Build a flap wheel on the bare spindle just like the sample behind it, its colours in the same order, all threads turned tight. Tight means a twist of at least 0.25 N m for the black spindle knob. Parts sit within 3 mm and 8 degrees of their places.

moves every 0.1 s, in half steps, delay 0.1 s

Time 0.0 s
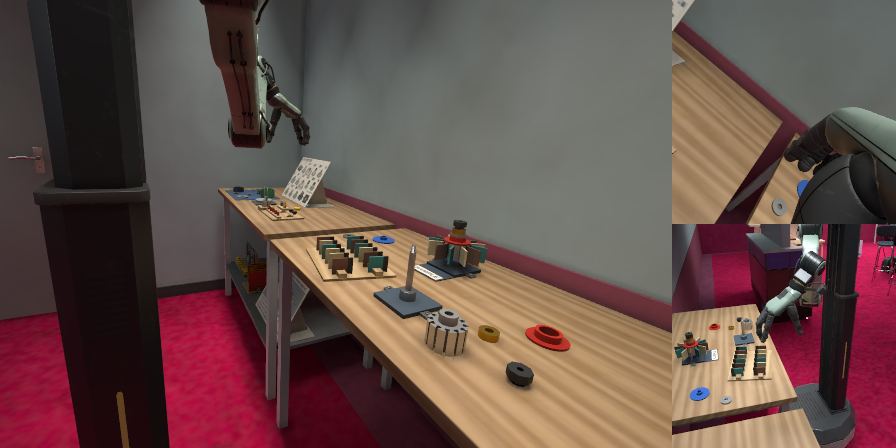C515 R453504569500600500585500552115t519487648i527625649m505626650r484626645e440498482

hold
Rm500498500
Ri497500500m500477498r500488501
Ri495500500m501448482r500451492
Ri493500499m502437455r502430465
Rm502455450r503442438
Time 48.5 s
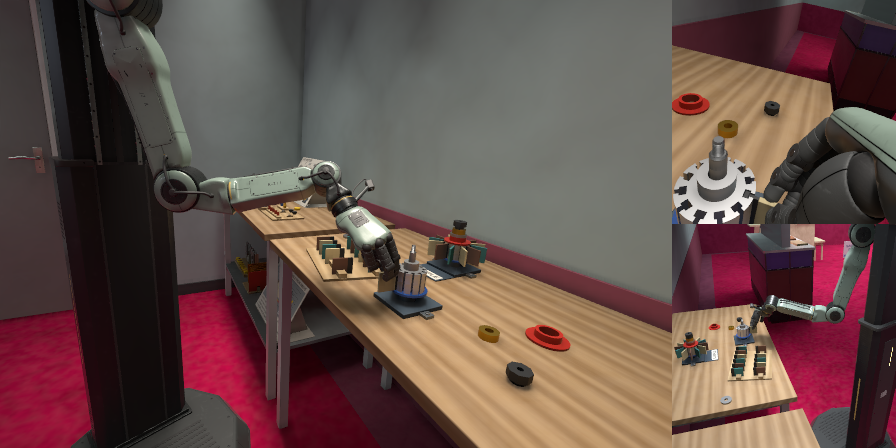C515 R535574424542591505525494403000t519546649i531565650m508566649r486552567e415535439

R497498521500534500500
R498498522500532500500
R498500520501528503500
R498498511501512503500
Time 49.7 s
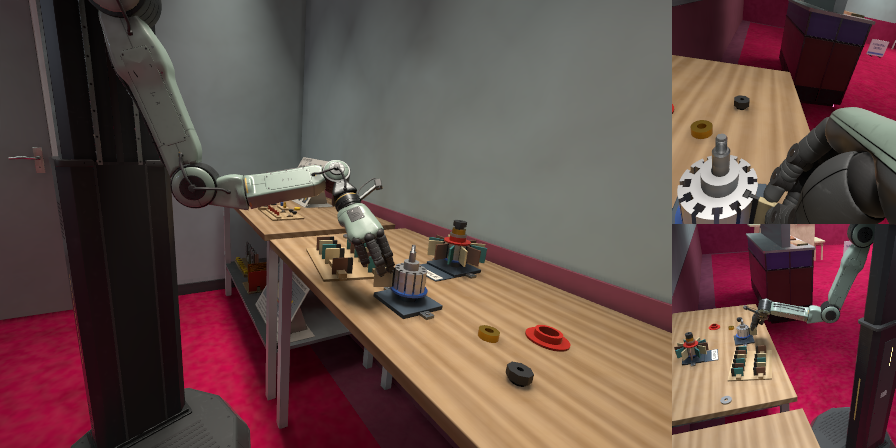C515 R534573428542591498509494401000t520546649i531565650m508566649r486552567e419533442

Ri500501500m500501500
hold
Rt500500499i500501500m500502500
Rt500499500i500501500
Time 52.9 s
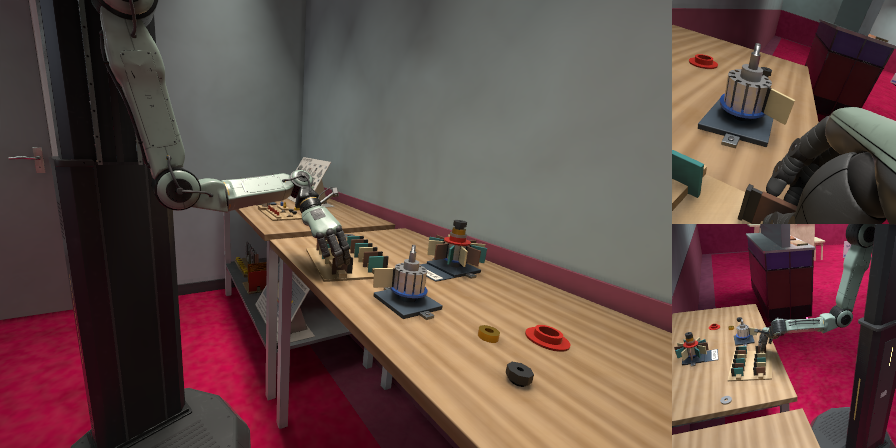C515 R509584464536593497527486405014t519539649i531573650m508572650r487548579e405536446

hold
Rt500502500i500498500m500498500
Rt500505500i500495500m500495500
Rt500505500i500495500
Rt500505500i499494500m500495500
Rt500505500i499494500m500495500
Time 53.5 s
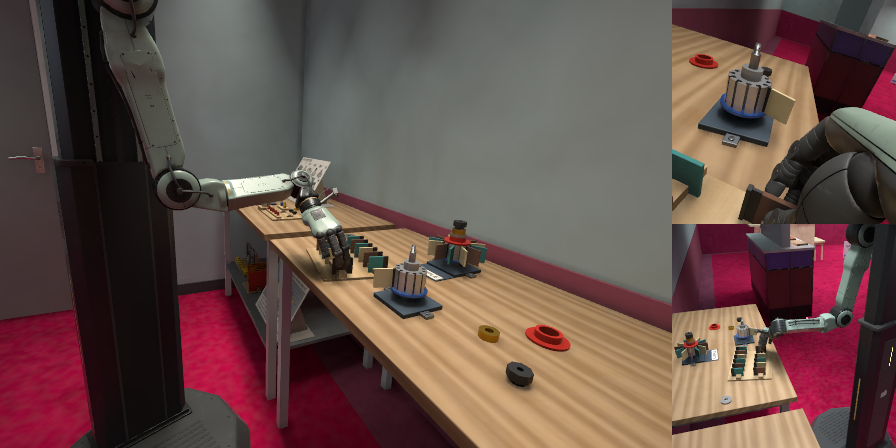C515 R509584464536593497527486405005t520544649i531568650m508568650r487548579e405536446

Rt500500499i500496500m500495500
Rt500504499i500498499m500499499
Rt501511496i499496497m500497497r500500498
Rt502518494i498494497m500496497r500500496
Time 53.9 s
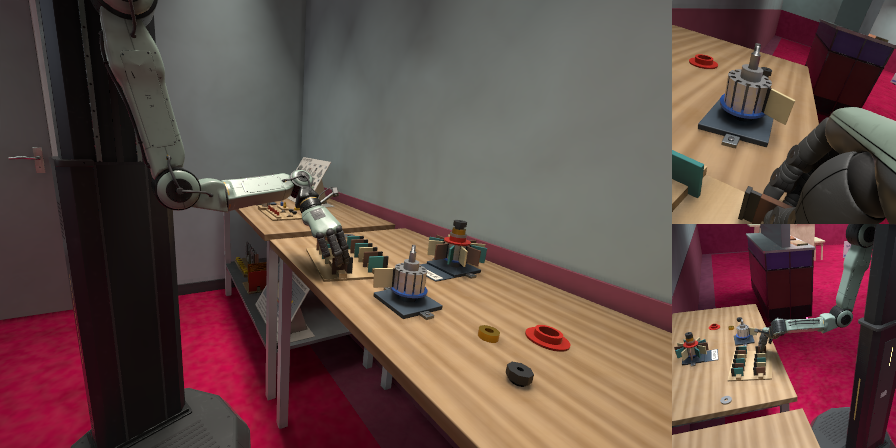C515 R509584464536593497527486405002t520544649i531565650m508565650r487548579e405536446

Rm500494497
Rt501515495r500500497
R498496499t501514495i499492497r500500497
R500492500r500500497
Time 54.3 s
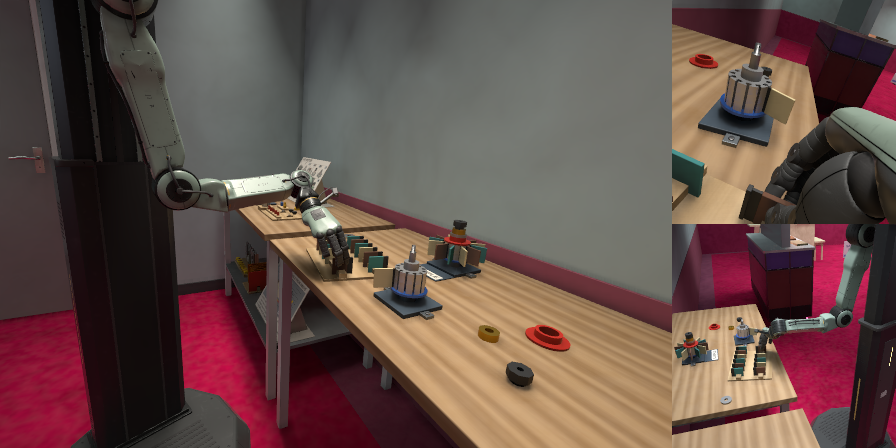C515 R509584464536593497527486405000t520546648i531566650m509565649r487548575e405536446

R500476500r500501497
R501456498i498493498r500501497
R507434488500498500500
R516420473500496500500r500501497
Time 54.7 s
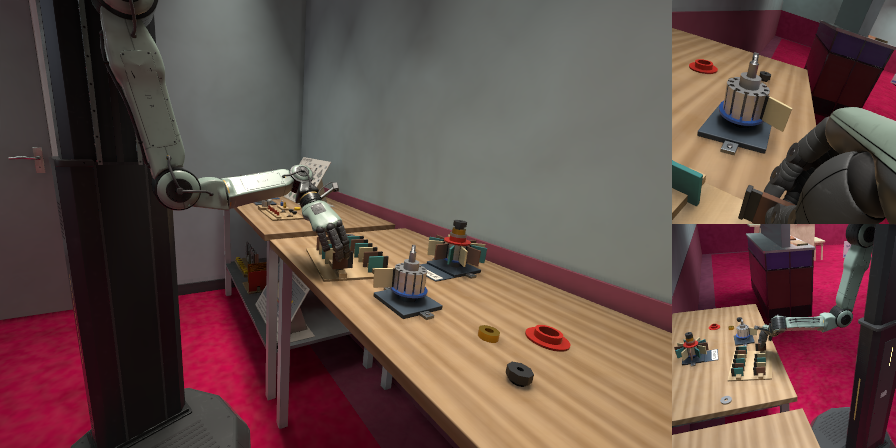C515 R509576464536593497527486405000t520546648i531566650m509566649r487549571e405536446

R531432449500490500500
R546452427502484501500
R552470413502482501500t502514495r500502499
R556480407501480498500
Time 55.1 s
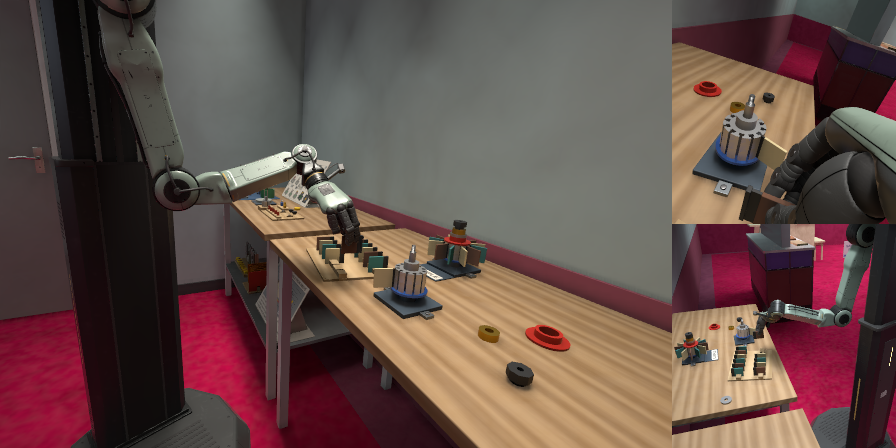C515 R517563451535593502536488408000t520546648i531565650m509566649r486550568e406536443

R557484408501480498500
R556486410501480498500
R553488411500480500500
R549492418500482500500
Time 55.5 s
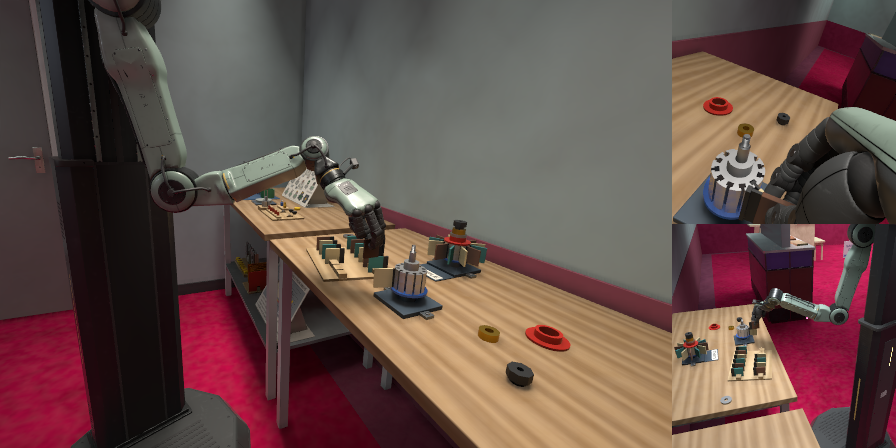C515 R530559431534594509551490415000t520546648i531566650m509566649r486552568e411536438

R538502441501488498500
R524510463501494498500
R510510483
hold
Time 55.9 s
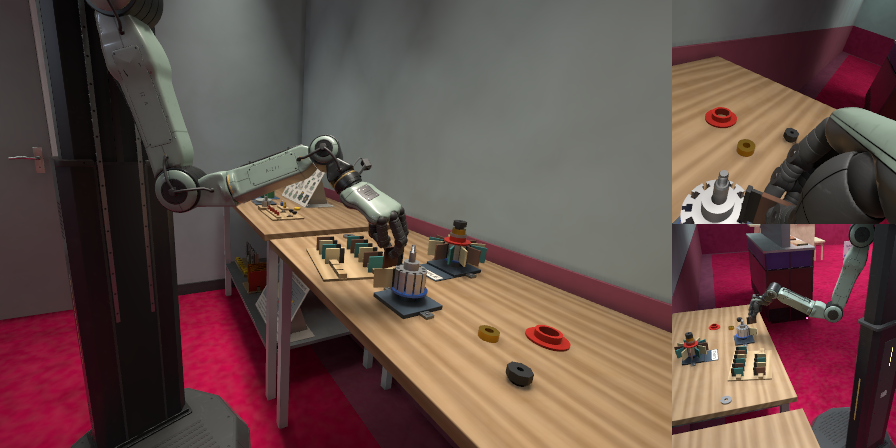C515 R537560420533594513558491419000t520546648i531566650m509566649r486552568e415535435

R500500500498500499500
R500500500
hold
R498502503501506498500
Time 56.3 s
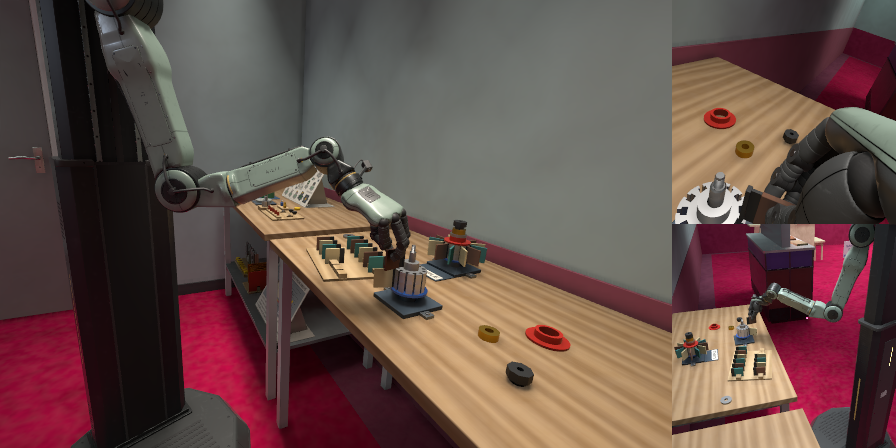C515 R537560420533594512558490419000t520546648i531566650m509566649r486552568e415535436

R499504506501510498500
R499504506501510498500
R498502503501508498500
R499502502500506500500
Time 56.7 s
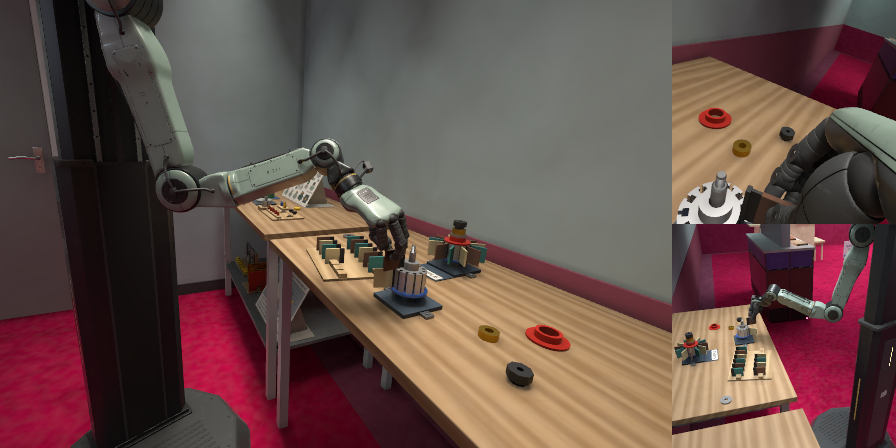C515 R537561421535593510552490415000t520546648i531566650m509566649r486552568e415535436

R500504500
R500508500
R500510500
R500510500
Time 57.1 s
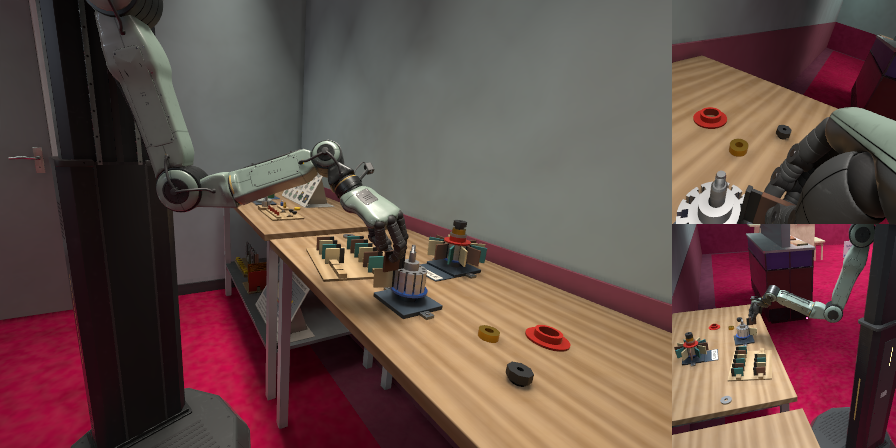C515 R537562421535593510551490414000t520546648i531566650m509566649r486552568e415535436

R500510500
R500510500
R500510500
hold
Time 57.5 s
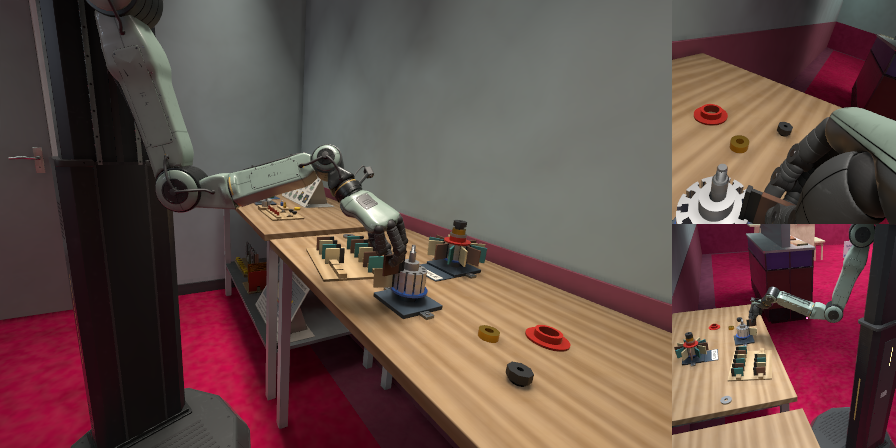C515 R537564421535593510551490414000t520546648i531566650m509566649r486552568e414535436

hold
hold
R500520500
R500540500
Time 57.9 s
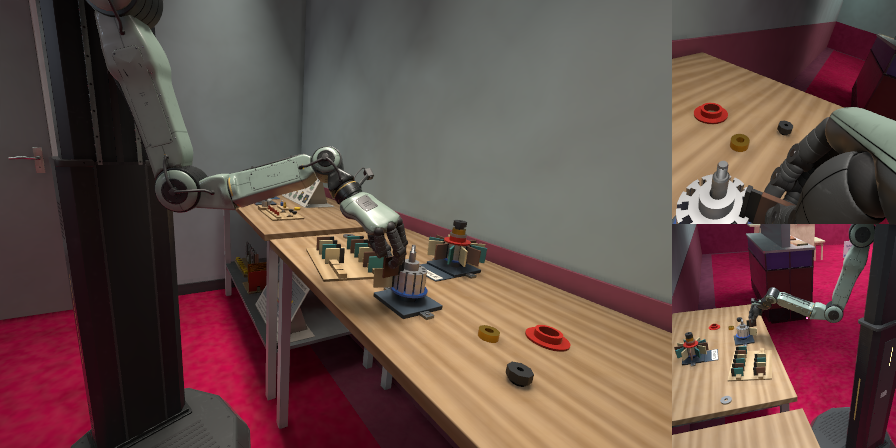C515 R537565421535593510551490414000t520546648i531566650m509566649r486552568e414535436

R500544500
R499538502
R495524504500508500500
R495510509500518500500
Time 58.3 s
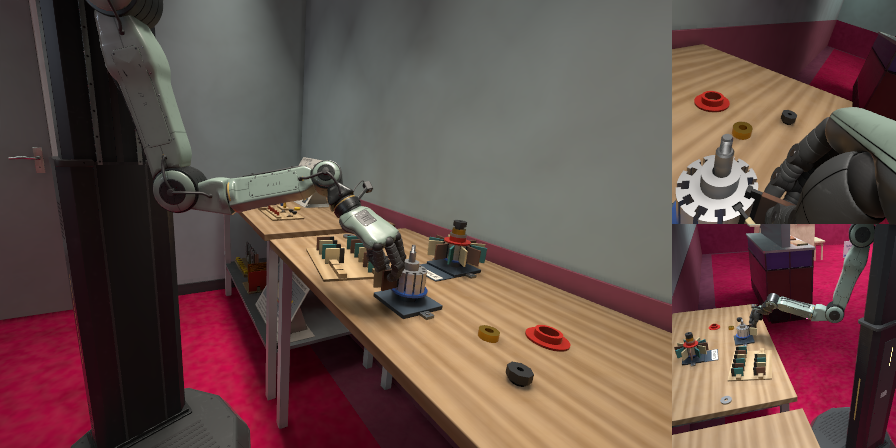C515 R537575421535593510550490414000t520546648i531566650m509566649r486552568e413535437

R493504515500526500500
R492502521500534500500
R493500524500538500500
R495500525500536500500
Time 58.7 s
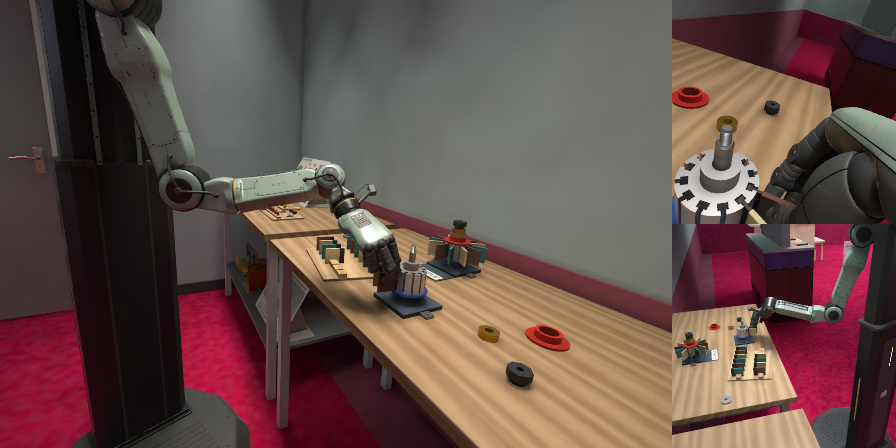C515 R535576424537593502529490405000t520546648i531566650m509565649r486552568e417534440

R496500523500536500500
R498500522501534503500
R499498513
R500498504500498500500
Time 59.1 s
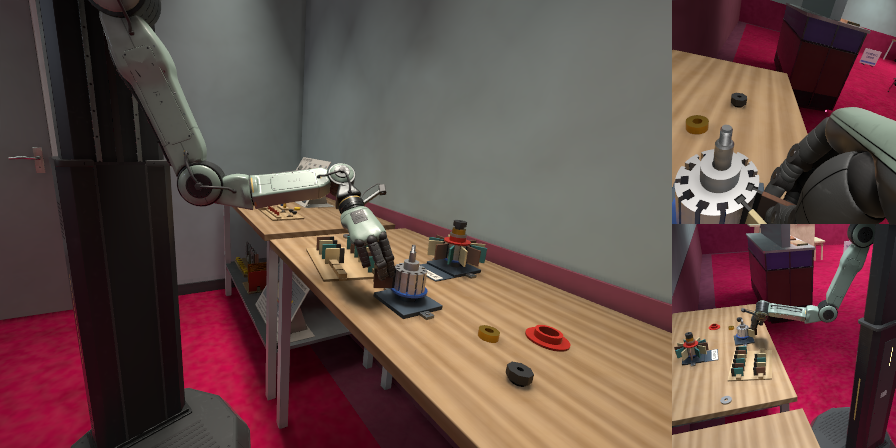C515 R535576428536593492504490401000t520546648i531566650m509565649r486552568e425531444

R499500497500488500500
R499500495502486501500
hold
R500500500500496500500
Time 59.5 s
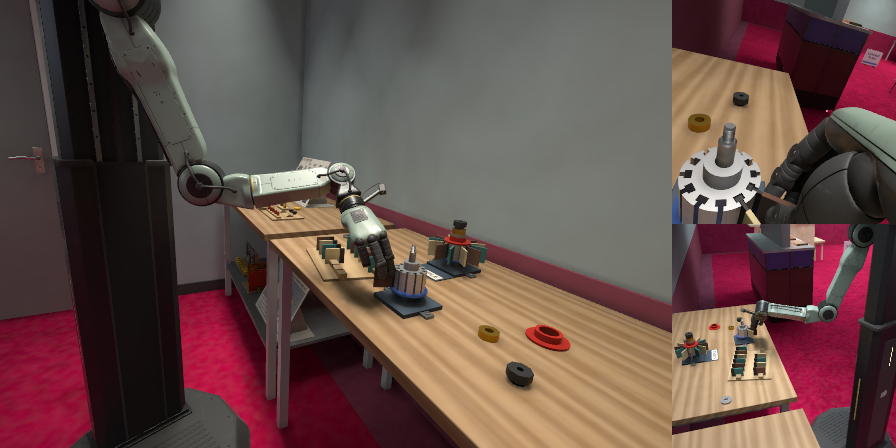C515 R534575428536593495512491401000t520546648i531566650m509565649r486552568e422532443

hold
hold
hold
hold
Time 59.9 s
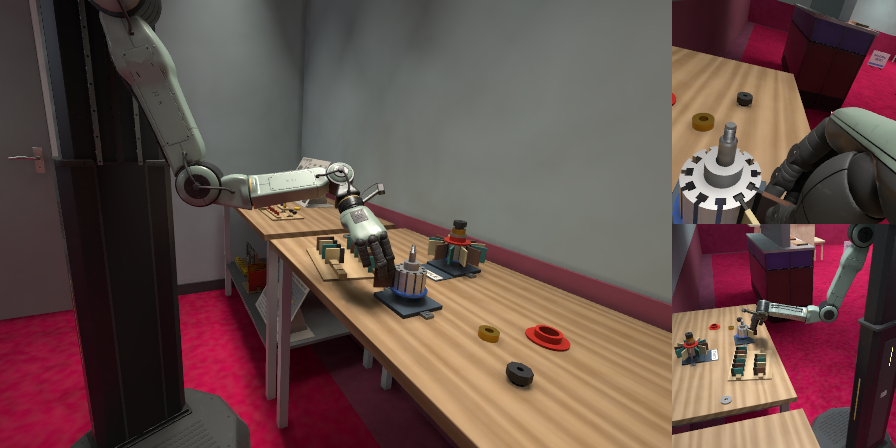C515 R534575428536593496513490401000t520546648i531566650m509565649r486552568e422532443

Rt501507498i499496498m499497498
Rt500501500i500500501m500499500
Rt500499500i500501500m500501500
hold
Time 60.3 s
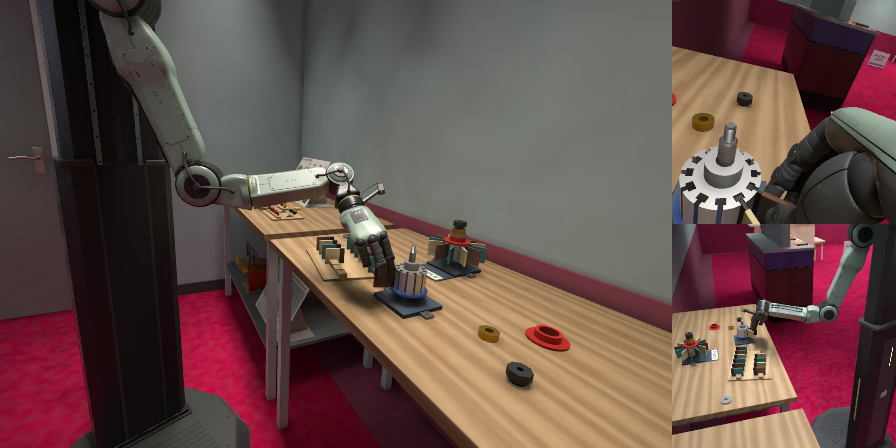C515 R534575428536593496513490401003t520545649i531567651m509566650r486552568e422532443

Rt500500499i500501499m500501499
Rt500499500i500501500m500502500
Rt500495500i500505500m500505500r500500501
Rt500494500i500505499m500505500r500498505
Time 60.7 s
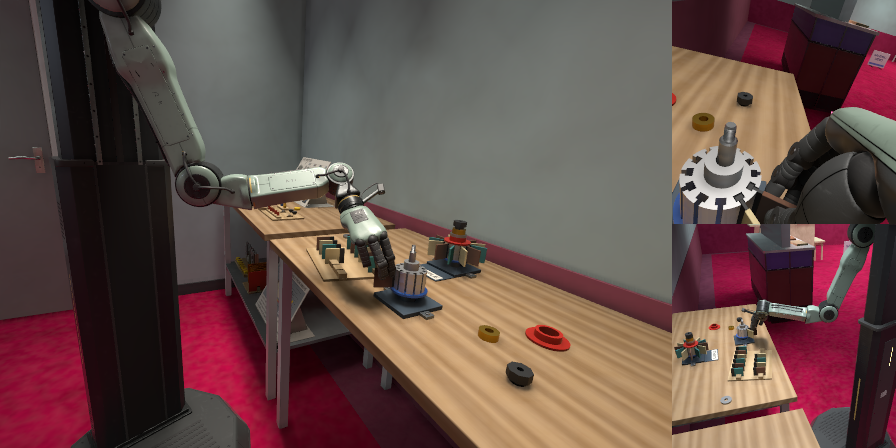C515 R534575428536593496513490401007t520543648i531569650m509569649r486552568e422532443

Rt500496500m500504500r500499506
Rt500499500i500501500r500499506
R500490500r500499506
R500470500r500498505
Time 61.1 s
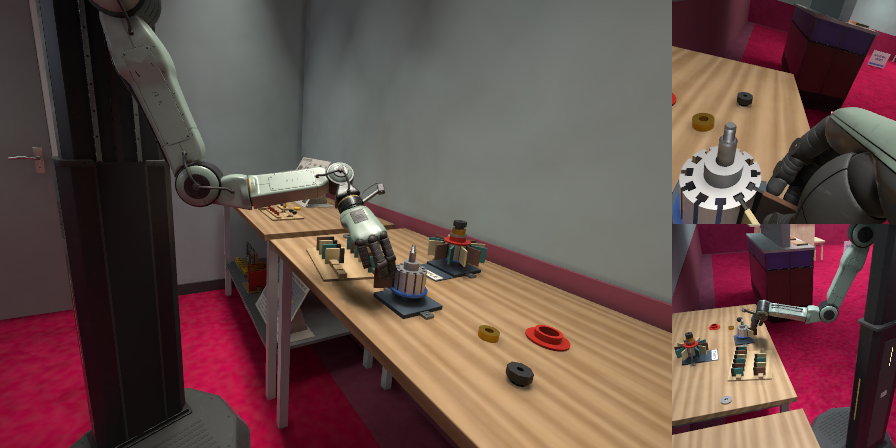C515 R534575428536593496513490401015t520539648i531573650m509573649r487550576e422532443

R499452509r500498504
R501444526499498502500r500499502
R502456550497496501500
R504482579497492501500
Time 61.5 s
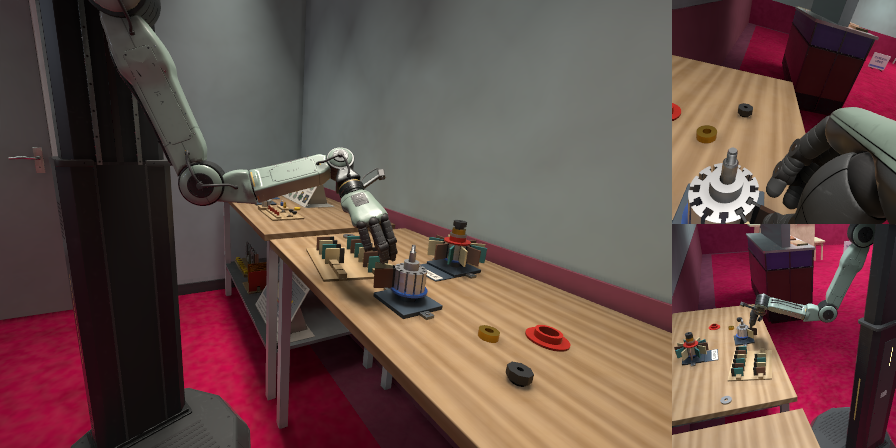C515 R534564434536593495514489402014t520539648i531572650m509573649r487548579e424532445

R503504595497490501500
R504512598497490501500
R503516595498490499500
R503516595498490499500
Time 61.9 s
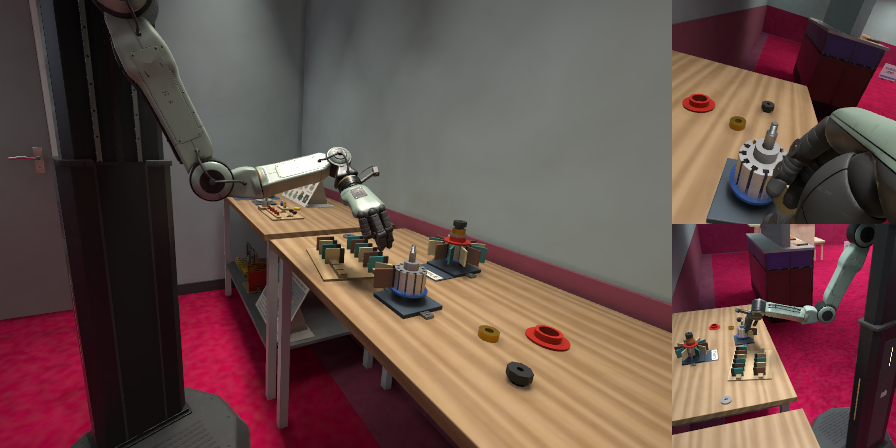C515 R535566456537593496522487403014t520539648i531572650m509573649r487548579e426530452

R501524584499492502500
R502536567499494502500
R502540543500494500500
R499532521
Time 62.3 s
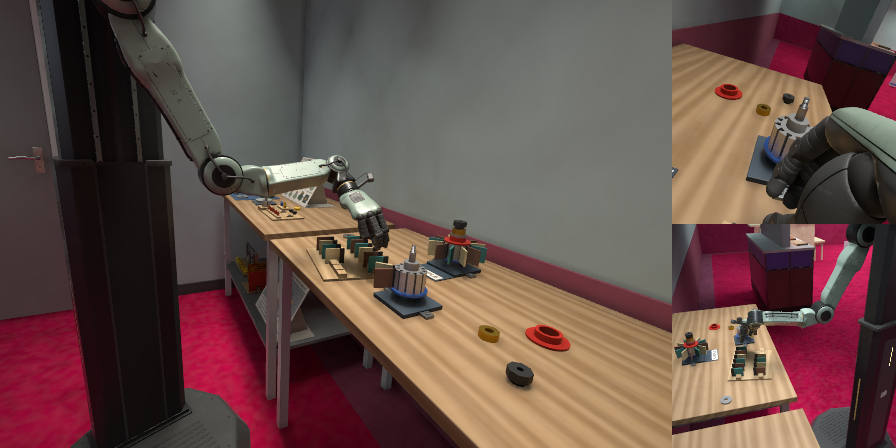C515 R536573471537593496526485405014t520539648i531572650m509573649r487548579e428527458

R500518504
R500506500
hold
R500500500
hold
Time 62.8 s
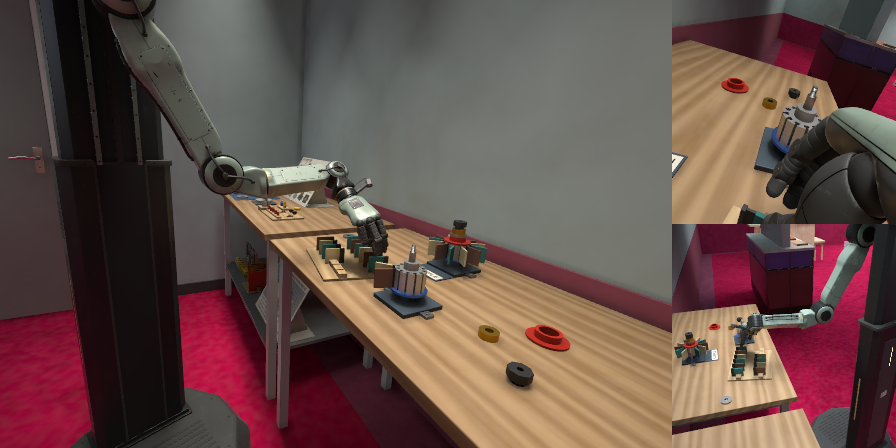C515 R536576472537593497527486405014t520539648i531572650m509573649r487548579e428527459

R498510499
R499528497
R501536498
R500532500
